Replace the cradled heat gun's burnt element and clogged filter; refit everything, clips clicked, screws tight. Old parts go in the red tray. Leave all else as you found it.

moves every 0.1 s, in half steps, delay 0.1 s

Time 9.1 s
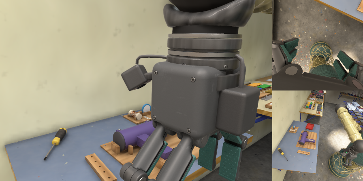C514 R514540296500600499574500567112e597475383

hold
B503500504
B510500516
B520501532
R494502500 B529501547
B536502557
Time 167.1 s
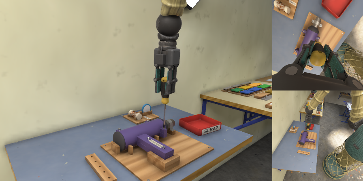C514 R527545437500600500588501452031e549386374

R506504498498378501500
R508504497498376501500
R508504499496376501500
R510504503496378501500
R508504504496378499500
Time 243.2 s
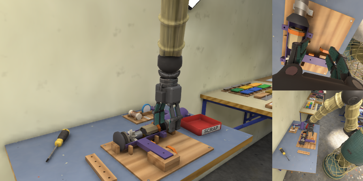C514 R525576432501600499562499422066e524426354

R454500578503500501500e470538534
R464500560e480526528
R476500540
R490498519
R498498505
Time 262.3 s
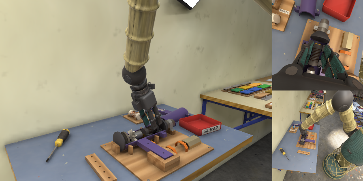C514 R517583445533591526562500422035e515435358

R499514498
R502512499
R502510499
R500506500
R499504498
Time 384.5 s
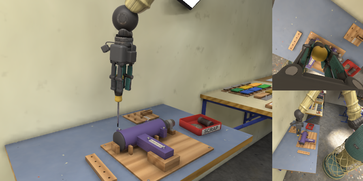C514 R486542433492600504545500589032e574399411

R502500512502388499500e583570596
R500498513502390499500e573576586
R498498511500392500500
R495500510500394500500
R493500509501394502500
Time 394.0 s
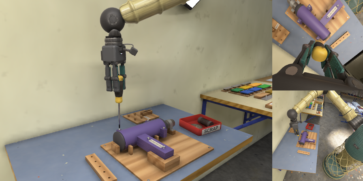C514 R481543436505600497456499410032e590441446

R501510497
hold
hold
hold
R503504501500546500500
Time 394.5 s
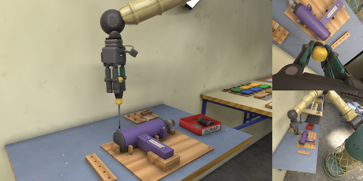C514 R481544436505600497456499410032e589441446

R506506504500590500500e504486494
R508506504501610502500
R510506503501612502500e512480492
R511506502498612501500
R511506500496612501500
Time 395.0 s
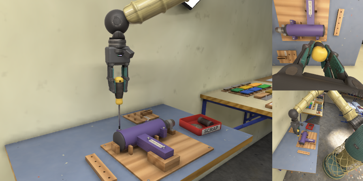C514 R483544437501600495402500481032e592435443

R510506499498610501500e505466483
R509506495498608501500e500462481
R508506493499608503500e495456474
R507506491499606503500e489452468
R505506490499606503500e479446461
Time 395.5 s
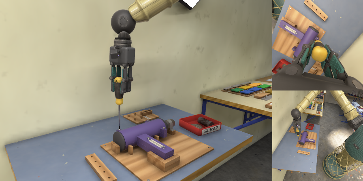C514 R486544436496600497430499572032e591424436

R502506489497608503500e467440455
R502506487496610501500e455436446
R500506487498614501500e445436437
R497506486498616501500
R495506487498618501500
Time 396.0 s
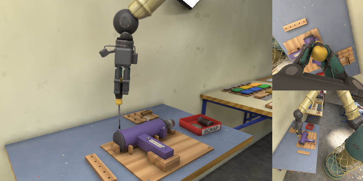C514 R486544434494600503525499597032e578406420

R493506487496620501500e416450415
R492506488496622499500e415462416
R488506490496622499500e413472418
R487506492496622501500e417482422
R485506495497622503500e421490427
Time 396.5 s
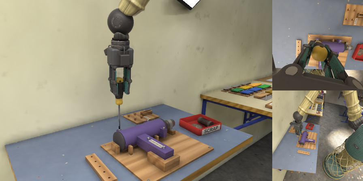C514 R484544432500600507598499521032e555395395

R487506498497622503500e427498433
R486506503497622503500e429504438
R487506505499622503500e433508439
R490506508501624502500e434514441
R493506509501624502500
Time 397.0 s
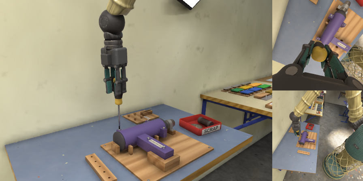C514 R481544432505600502561499421032e536396378

R498506511501622502500
R500506511500622500500
R501508510502622499500e439528448
R502508506501596497500
R503508501499548498500
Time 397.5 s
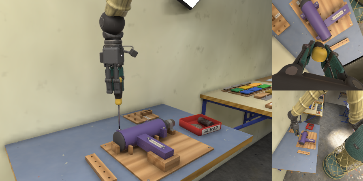C514 R480544436504600498462499408032e523401365

R502508499499514498500
hold
hold
R503496497499500503500
R507486495500494506500
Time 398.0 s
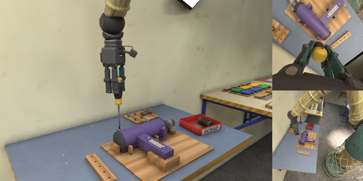C514 R480544436503600498457500410031e522401364

R504484494499454504500
R502490493501410502500
R499498492500388500500e557480558
R501500491499384498500e562482565
R504498492500386500500e563486562
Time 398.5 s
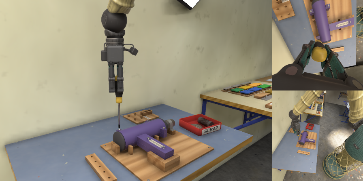C514 R481543434502600500532499405031e535395375

R506496492500386500500e563490562
R506496494500386500500e564496566
R507498495500384500500e565500568
R508500497500384500500e565506570
R508500497502386499500e566512572
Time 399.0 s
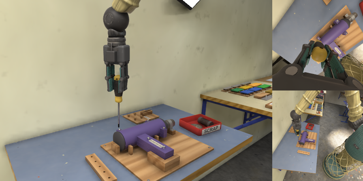C514 R483542432501600501599500483031e552394393

R508500499502386499500e569518575
R509498501500384500500e572526576
R510500503500384500500e570532577
R508500506502386499500e568540578
R505498507502386499500e568546576
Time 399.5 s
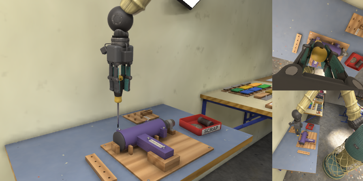C514 R485542433498600502561500579031e571401413

R502498506502384499500e564554573
R502500506500384500500
R500500506500386500500
R498500507502388499500e544560557
R496500506502388499500
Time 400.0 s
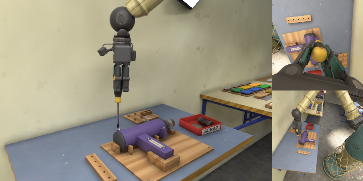C514 R485542435498600500460499592031e586416430

R495500504500390500500
R493498505500390500500e525554540
R494498502502392499500e519552536
R494498500502394499500
R493500498500394500500
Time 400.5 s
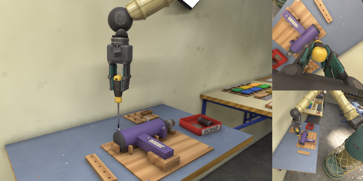C514 R484542437499600498401499515031e592430440

R490498497500394500500e506538521
R492498496500394500500e505538520
R494500496500392500500
R495500493500398500500e500528513
R495498493502414499500e500522511
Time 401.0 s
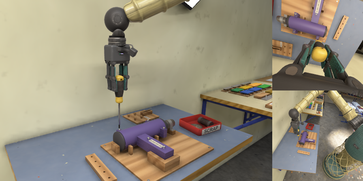C514 R482542436501600498432499426031e592439445

R495500493502438499500
R499504496500468500500
R502508499
R502510499
R499508498
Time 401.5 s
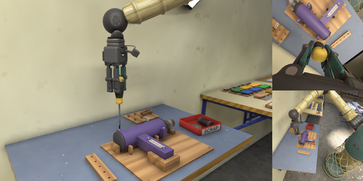C514 R481544436501600498456499410031e592441446

R499504498
hold
hold
R503504501500544500500e491474486
R503506503501590502500e486448473
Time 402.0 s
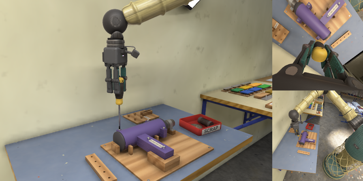C514 R481544436501600498446499416031e591439445

R505506502500610500500
R505506502500612500500
R507506502498612501500
R508506499499612503500e492462477
R507506495499610503500e491462476
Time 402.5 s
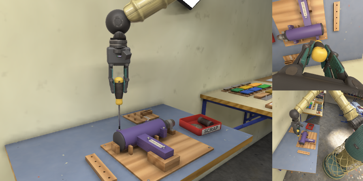C514 R484544437500600499400500502031e588426438

R504506494499610503500e482456468
R502506495499612503500
R502506493499614503500
R504506492499618504500e465446449
R501506491499620504500
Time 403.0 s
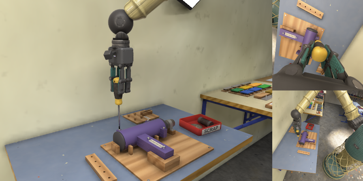C514 R485544435499600500450499587032e580412426

R499506492499622503500
R497506491498622501500
R496506489500622500500e429452421
R496506489500622500500
R495506491498624501500
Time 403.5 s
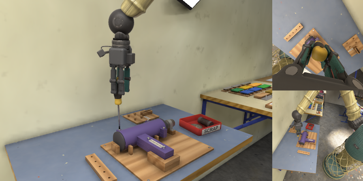C514 R485544433499600502556499583032e563399406

R491506493498624501500
R491506493498616501500e430486429
R498500501500496500500e503500503
hold
R506500504
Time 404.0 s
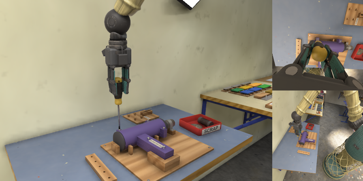C514 R484544433501600503585498553032e555396397

hold
hold
R500488487509498501500
R505476485510492503500
R503454497502452499500
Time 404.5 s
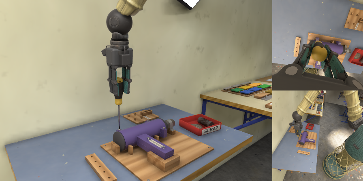C514 R485545431499600506584498554031e555394393

R501430508494410496500
R510438505494390494500e613520591
R521466499497386497500
R524480491500386500500
R530484483500388500500
